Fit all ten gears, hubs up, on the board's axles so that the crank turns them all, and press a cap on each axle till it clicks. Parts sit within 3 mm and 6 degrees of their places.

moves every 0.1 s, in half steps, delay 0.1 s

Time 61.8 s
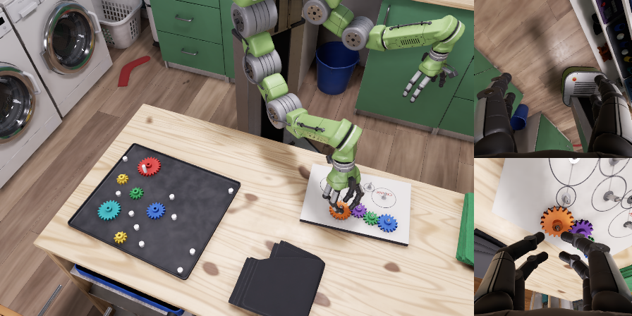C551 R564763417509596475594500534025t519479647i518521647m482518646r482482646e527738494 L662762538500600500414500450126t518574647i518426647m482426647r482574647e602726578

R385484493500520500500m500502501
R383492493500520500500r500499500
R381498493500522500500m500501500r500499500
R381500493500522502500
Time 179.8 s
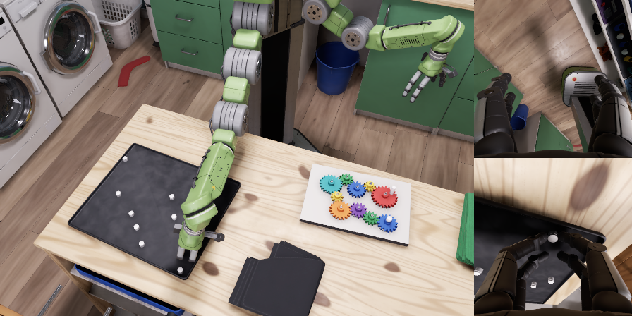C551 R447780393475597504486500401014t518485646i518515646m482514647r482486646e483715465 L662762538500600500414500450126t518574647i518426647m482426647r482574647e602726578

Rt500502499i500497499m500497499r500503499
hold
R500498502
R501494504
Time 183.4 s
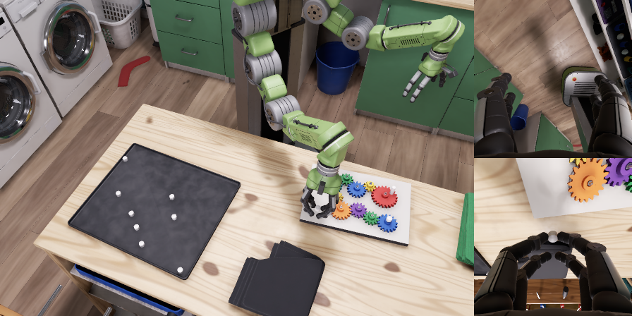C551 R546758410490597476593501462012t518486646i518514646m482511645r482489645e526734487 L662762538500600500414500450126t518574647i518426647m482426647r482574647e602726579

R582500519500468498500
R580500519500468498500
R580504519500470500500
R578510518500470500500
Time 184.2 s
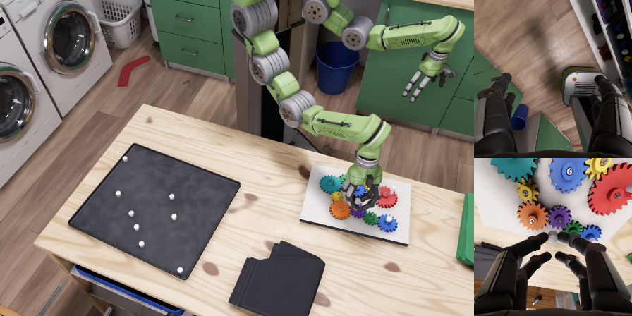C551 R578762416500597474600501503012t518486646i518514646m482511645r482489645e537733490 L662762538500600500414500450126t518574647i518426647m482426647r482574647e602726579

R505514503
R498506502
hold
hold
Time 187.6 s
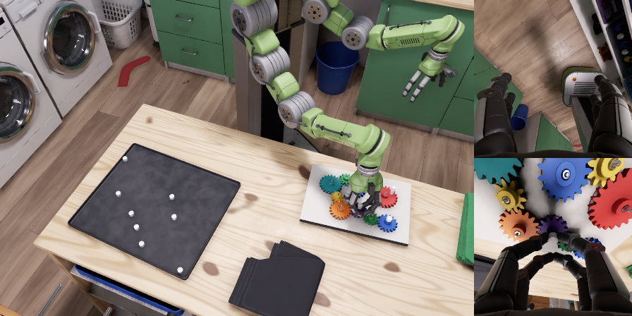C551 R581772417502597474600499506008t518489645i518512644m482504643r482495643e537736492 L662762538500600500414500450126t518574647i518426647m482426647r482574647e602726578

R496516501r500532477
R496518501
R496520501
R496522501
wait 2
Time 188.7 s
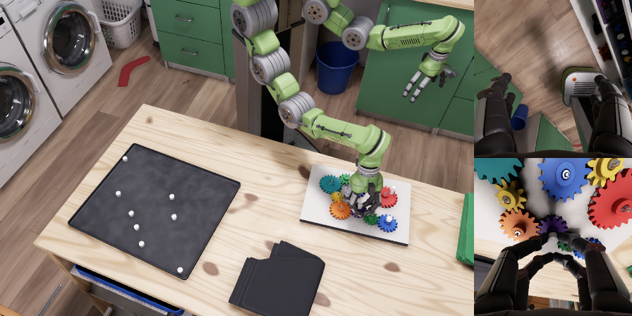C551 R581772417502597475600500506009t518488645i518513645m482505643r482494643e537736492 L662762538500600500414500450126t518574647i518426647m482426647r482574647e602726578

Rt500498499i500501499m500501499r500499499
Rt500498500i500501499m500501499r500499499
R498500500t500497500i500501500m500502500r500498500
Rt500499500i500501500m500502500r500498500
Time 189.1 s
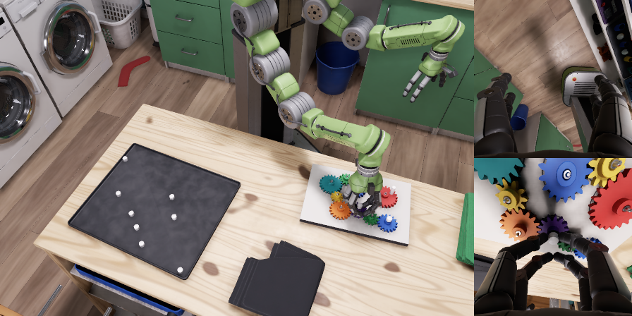C551 R581772417502597474600500506014t518485645i518516645m482507644r482492643e537736492 L662762538500600500414500450126t518574647i518426647m482426647r482574647e602726578

Ri500501500
R498490502
R498480502t500501500i500499500m500499500r500501500
R500478500t500500501i500499500m500502500r500498500
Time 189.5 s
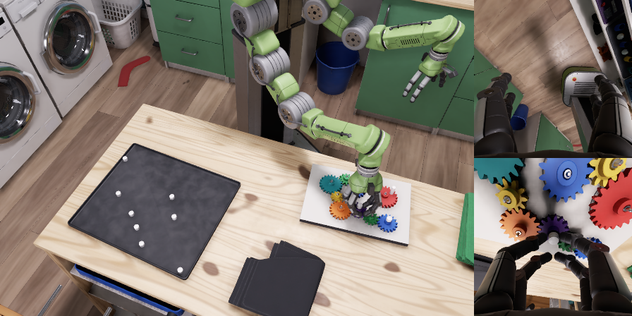C551 R580771417502597474600500506017t518484645i518517645m482509644r482490643e537736492 L662762538500600500414500450126t518574647i518426647m482426647r482574647e602726579

R500480500i500501502m500505503r500495503
R498484500t500501501i500499502
R498486502t500504500m500501502r500500502
R498490502t500504500i500496500r500502501
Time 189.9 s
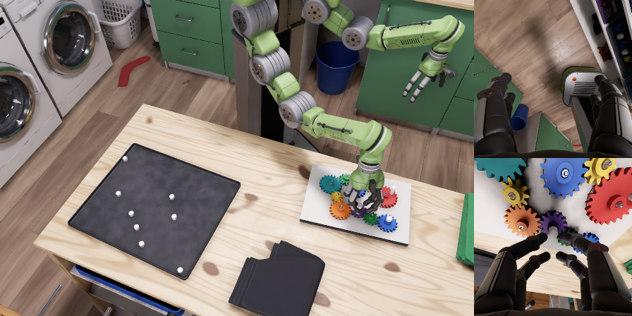C551 R581767417502597474600500506017t518485646i518517646m482513646r482487646e537735491 L662762538500600500414500450126t518574647i518426647m482426647r482574647e602726579

Rt500504500i500495500m500496500r500504500
R498500500t500504500i500495500m500496500r500505500
R498506500t500504500i500495500m500495500r500505500
R498512502t500504500i500495500m500495500r500505500
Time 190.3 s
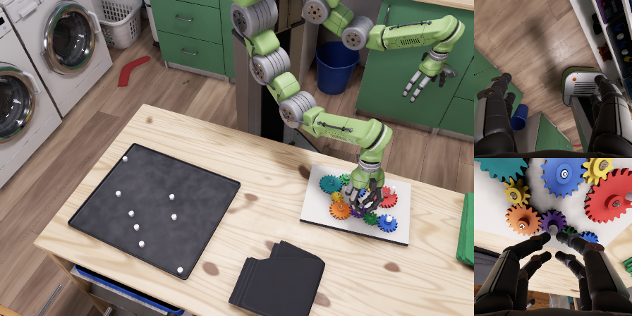C551 R581766417502597474600500506006t518490646i518512647m482510646r482490646e537734491 L662762538500600500414500450126t518574647i518426647m482426647r482574647e602726579

R498516502t500504500i500495500m500495500r500504500
R498518502t500502499i500495498m500496498r500504498
R496524503t501504498i500491496m500492496r500508496
hold
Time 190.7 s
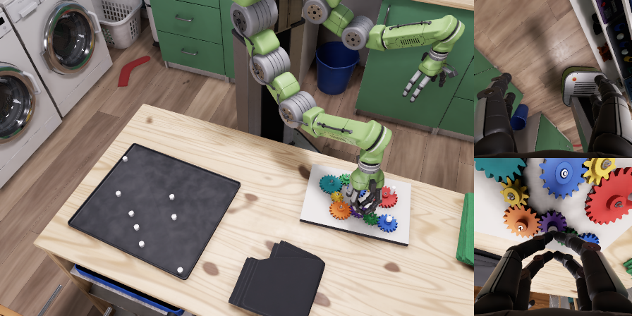C551 R581768417502596474600500506001t518493646i518510647m482507647r482493647e537735491 L662762538500600500414500450126t518574647i518426647m482426647r482574647e602726579

R496522501
hold
hold
R496504503i500492497m500494497
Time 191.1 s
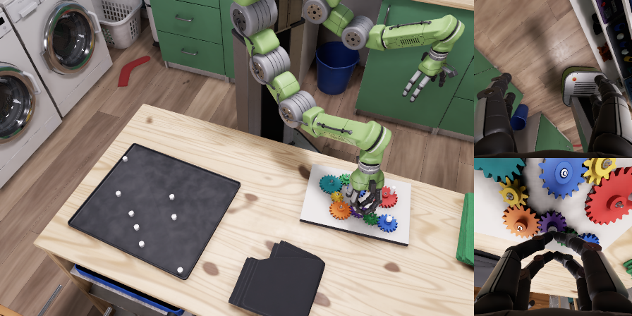C551 R581768417502596474600499506000t518493646i518509646m482506646r482494646e537735491 L662762538500600500414500450126t518574647i518426647m482426647r482574647e602726578

R496486503t500500499i500496498m500498498r500502498
R494474501t500493501i500503500m500506500r500494500
R488462500t500488501i500509500m500512500r500488500
R465460496498502500500m500511501r500488501
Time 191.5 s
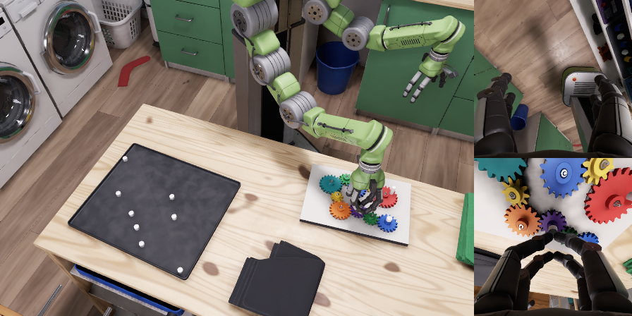C551 R581766416502597474600500506001t518492645i518509646m482508646r482493646e538734491 L662762538500600500414500450126t518574647i518426647m482426647r482574647e602726578

R439462488
R415476477498504500500t500498500
R400486472498506500500
R394496471498506500500m500501500
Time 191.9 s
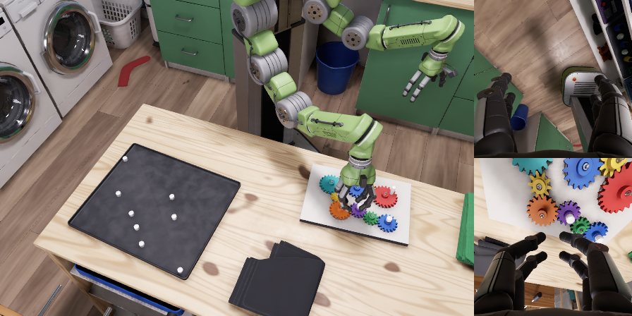C551 R570759414501596473600500505021t518482646i518518646m482518646r482481647e533734489 L662762538500600500414500450126t518574647i518426647m482426647r482574647e602726579

R392496471498506500500
R392498471496506501500
R394498471496506501500
R394500473496506503500
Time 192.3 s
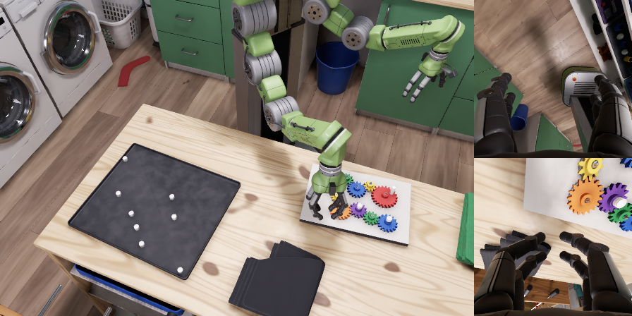C551 R548758407501596471600499501021t518481646i518519646m482519647r482481647e523736488 L662762538500600500414500450126t518574647i518426647m482426647r482574647e602726579

R394498473496506503500
R394498473496506501500
R392498471498506500500
R394498471498506500500
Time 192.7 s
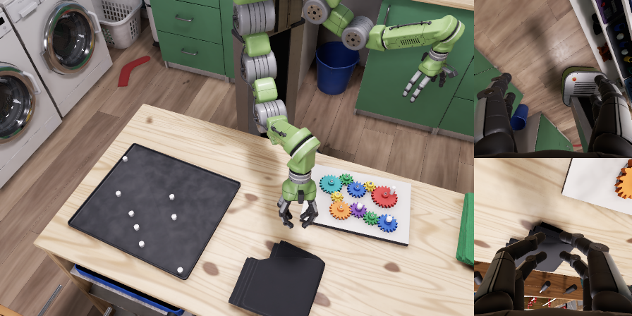C551 R526758401499595469600500497021t518481646i518519646m482519647r482481647e514737487 L662762538500600500414500450126t518574647i518426647m482426647r482574647e602726578

R394498473496506501500
R394498473496506501500
R394498473496506501500
R394498473496506501500
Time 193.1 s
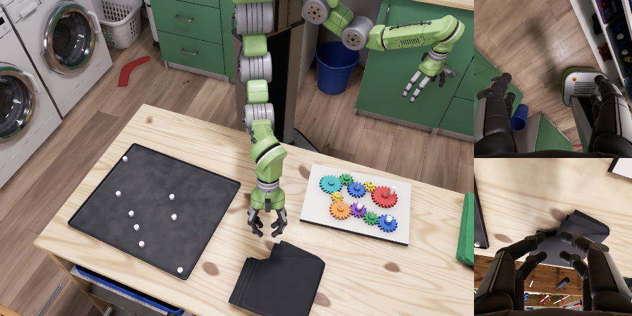C551 R504758395498595468600500492021t518481646i518519646m482519647r482481647e504736483 L662762538500600500414500450126t518574647i518426647m482426647r482574647e602726578

R394498473496506501500
R394496473494506503500
R395498475494506503500
R396498474496506501500
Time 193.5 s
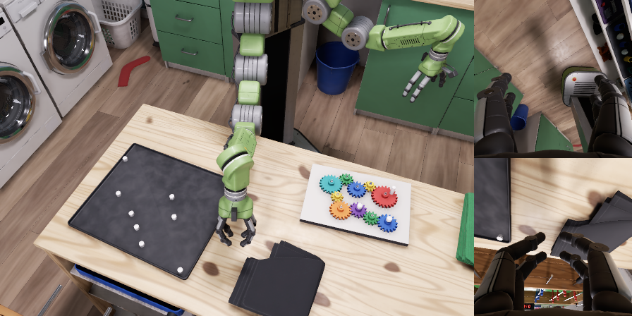C551 R482758389496594466599500489021t518481646i518519646m482519647r482481647e495732479 L662762538500600500414500450126t518574647i518426647m482426647r482574647e602726578

R394498473496506501500
R396500473496506501500
R396508474496506501500
R407522477496506503500
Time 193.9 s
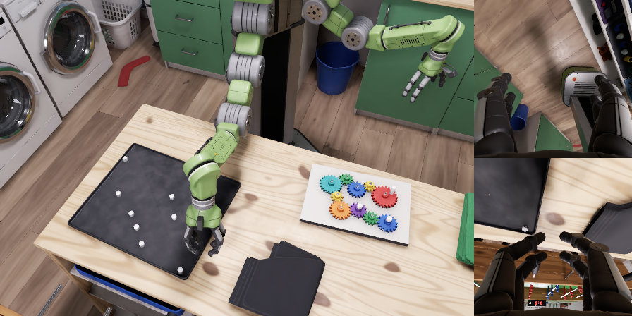C551 R460759383495593464599500485021t518481646i518519646m482519647r482481647e485726475 L662762538500600500414500450126t518574647i518426647m482426647r482574647e602726578

R422536480494504503500
R447544486
R468546493496502501500
R489536498
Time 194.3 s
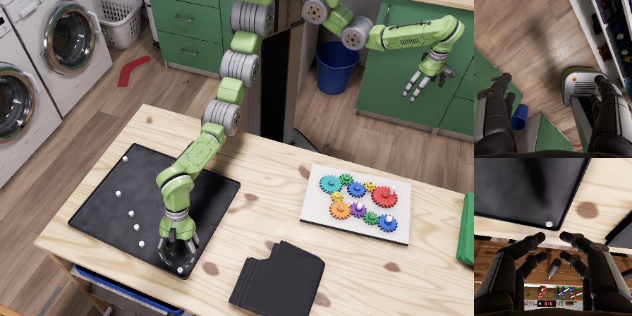C551 R443766378493592462598500482021t518481646i518519646m482519647r482481647e477721472 L662762538500600500414500450126t518574647i518426647m482426647r482574647e602726578

R498524502
R502510502
hold
hold
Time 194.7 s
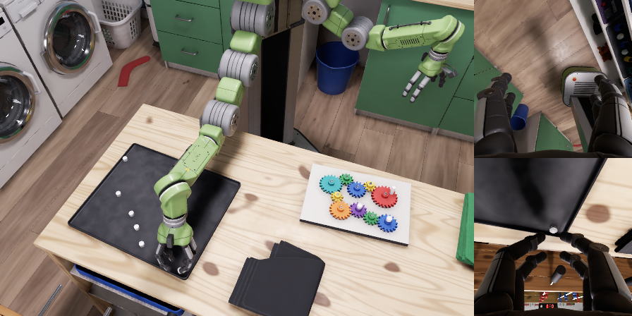C551 R441772377493592462598500481021t518481646i518519646m482519647r482481647e476721472 L662762538500600500414500450126t518574647i518426647m482426647r482574647e602726578

hold
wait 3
R503496504
hold
hold
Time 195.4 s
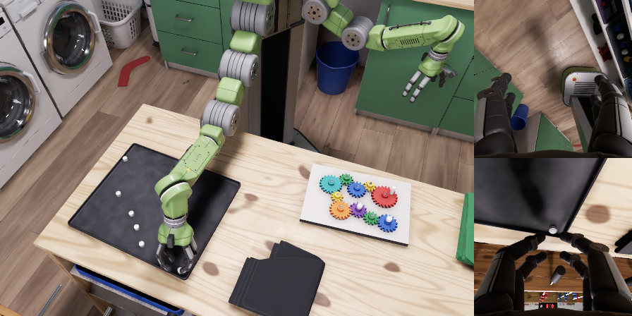C551 R442772377493592462598500481021t518481646i518519646m482519647r482481647e476722472 L662762538500600500414500450126t518574647i518426647m482426647r482574647e602726578

hold
R501510492500492500500
R499524480500486500500
R499530482500488500500
R499528492t500502500i500498500m500497500r500503500
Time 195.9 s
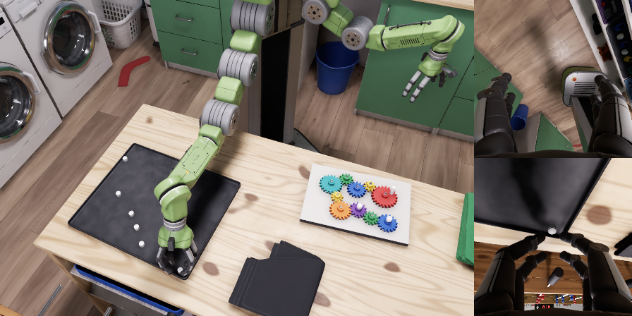C551 R442774375495592462599500486021t518481646i518519646m482519647r482481647e475719471 L662762538500600500414500450126t518574647i518426647m482426647r482574647e602726578

R500522500t500505500i500495500m500495500r500505500
R500514502r500505500
Rt500501499i500498499m500498499r500502499
Rt500502499i500497499m500497499r500504499
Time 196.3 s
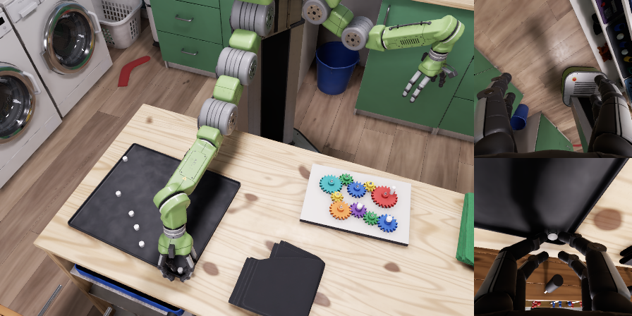C551 R441779374496592461599500488014t518485646i518515647m482515647r482485647e475716469 L662762538500600500414500450126t518574647i518426647m482426647r482574647e602726578

R500500502m500497499
R500500502
hold
R501496504
